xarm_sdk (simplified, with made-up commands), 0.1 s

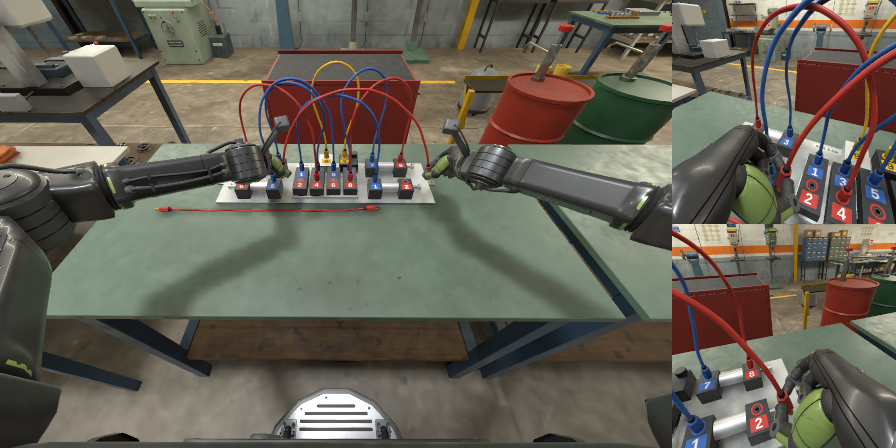R 653 -245 112, 40 47 -79, 81 -58 6, 3, tips 18 33 107, 19 58 108, 7 46 62, -10 43 55, -22 43 50. L 659 141 113, 42 -43 -80, -77 -64 -7, 3, tips 20 -33 107, 18 -58 108, 7 -45 63, -11 -44 56, -22 -42 51. Base. Head 0 49. Camera 102 -1 527, 66 0 -75, 0 -100 0
right.set_servo_cartesian([653.3, -245.2, 112.3, 175.4, -37.9, 57.4])
right.set_gripper_position(30)
right.move_thumb(18.1, 33.3, 106.8)
right.move_index(18.7, 57.8, 107.8)
right.move_middle(6.5, 45.6, 62.4)
right.move_ring(-10.3, 43.2, 55.3)
right.move_little(-22.2, 42.5, 50.3)
left.set_servo_cartesian([658.6, 141.3, 112.7, -175.3, -36.8, -53.0])
left.set_gripper_position(28)
left.move_thumb(19.7, -33.2, 106.8)
left.move_index(18.4, -57.6, 107.5)
left.move_middle(6.8, -45.3, 62.5)
left.move_ring(-10.6, -43.6, 56.1)
left.move_little(-22.0, -41.7, 50.8)
base.move(0.0, 0.0, 0.0)
head.move(0.1, 48.7)

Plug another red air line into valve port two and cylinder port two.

right.set_servo_cartesian([676.8, -225.7, 91.7, 175.1, -37.9, 57.3])
right.set_gripper_position(3)
right.move_thumb(20.1, 52.3, 95.7)
right.move_index(21.8, 40.8, 95.8)
right.move_middle(6.5, 45.5, 62.5)
right.move_ring(-10.6, 42.7, 54.7)
right.move_little(-21.8, 42.2, 50.5)
left.set_servo_cartesian([683.3, 124.0, 93.2, -175.0, -36.9, -52.8])
left.set_gripper_position(0)
left.move_thumb(21.2, -52.3, 95.8)
left.move_index(22.4, -40.7, 96.6)
left.move_middle(6.8, -45.2, 62.6)
left.move_ring(-10.8, -43.7, 56.1)
left.move_little(-21.4, -41.6, 50.7)
